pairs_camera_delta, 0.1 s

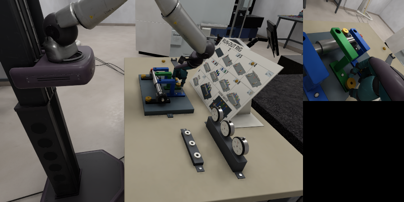R 145 -92 911, -4 84 54, -54 -47 70, 7, tips 7 32 124, 25 64 125, 7 44 77, -10 41 68, -21 39 62. Base. Camera 1331, 4 -84 -55

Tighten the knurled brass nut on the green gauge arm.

position x=+0 y=+0 z=-1 rotation rx=+0.0 ry=+0.1 rz=+0.0 grip=-6 thumb thumb_x=+13 thumb_y=+16 thumb_z=-6 index index_x=-6 index_y=-16 index_z=-6 middle middle_x=+0 middle_y=+0 middle_z=+0 ring ring_x=+0 ring_y=+0 ring_z=-1 little little_x=+0 little_y=+0 little_z=+0
